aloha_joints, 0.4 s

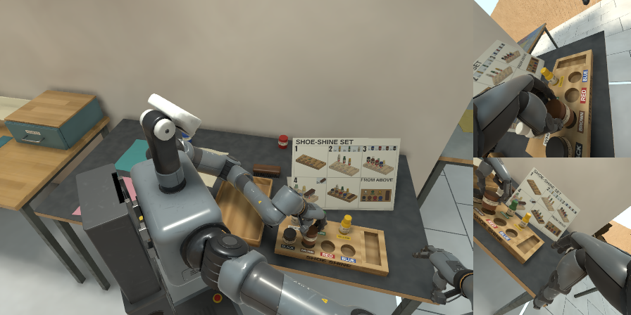R joints 67 83 -90 61 -19 63 87, 614 -415 175, 9 15 -98, 51 84 17, 96, tips 17 -13 122, 29 106 123, 6 107 125, -18 107 121. L joints 48 15 -67 113 14 -104 82, 458 -108 116, -1 -1 -100, -100 4 1, 38, tips 17 -19 124, 26 -74 125, 6 -73 125, -13 -42 57. Torso joints 635. Base. Camera -29 -545 994, 33 68 -66, 89 -46 -3
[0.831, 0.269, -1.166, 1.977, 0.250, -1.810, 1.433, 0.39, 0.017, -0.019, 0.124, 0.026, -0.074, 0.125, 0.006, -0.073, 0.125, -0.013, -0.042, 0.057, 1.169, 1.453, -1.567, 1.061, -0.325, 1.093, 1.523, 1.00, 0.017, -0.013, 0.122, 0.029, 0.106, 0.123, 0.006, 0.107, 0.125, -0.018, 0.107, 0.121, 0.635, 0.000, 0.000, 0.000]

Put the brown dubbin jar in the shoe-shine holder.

[0.819, 0.275, -1.179, 1.968, 0.238, -1.789, 1.436, 0.24, 0.018, -0.035, 0.121, 0.025, -0.065, 0.123, 0.006, -0.065, 0.122, -0.013, -0.041, 0.057, 1.168, 1.453, -1.567, 1.061, -0.325, 1.093, 1.523, 1.00, 0.017, -0.013, 0.122, 0.029, 0.106, 0.124, 0.006, 0.107, 0.125, -0.018, 0.107, 0.121, 0.635, 0.000, 0.000, 0.000]
